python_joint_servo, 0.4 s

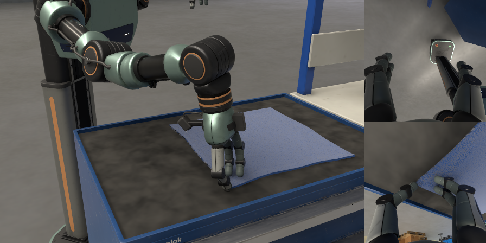R joints 65 30 38 -159 97 70, 657 -515 978, 19 7 -98, 4 100 8, 32, tips 0 -24 144, 12 25 146, -12 25 147. L joints 19 144 128 -34 78 -69, 310 329 1220, 0 0 -100, 0 -100 0, 126, tips 0 75 145, 12 -74 147, -12 -74 147. Torso joints 692. Camera 785 -1105 1350, -33 86 -39, 94 35 -1
right.servo_j([1.128, 0.528, 0.664, -2.772, 1.694, 1.220])
right.gripper.move(0.032)
right.move_thumb(0.000, -0.024, 0.144)
right.move_index(0.012, 0.025, 0.146)
right.move_middle(-0.012, 0.025, 0.147)
left.servo_j([0.327, 2.520, 2.226, -0.600, 1.356, -1.199])
left.gripper.move(0.126)
left.move_thumb(0.000, 0.075, 0.145)
left.move_index(0.012, -0.074, 0.147)
left.move_middle(-0.012, -0.074, 0.147)
torso.move(0.692)

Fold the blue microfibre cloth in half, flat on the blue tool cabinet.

right.servo_j([1.136, 0.522, 0.636, -2.770, 1.684, 1.214])
right.gripper.move(0.026)
right.move_thumb(0.000, -0.022, 0.146)
right.move_index(0.012, 0.022, 0.147)
right.move_middle(-0.012, 0.020, 0.147)
left.servo_j([0.317, 2.541, 2.218, -0.584, 1.348, -1.214])
torso.move(0.691)
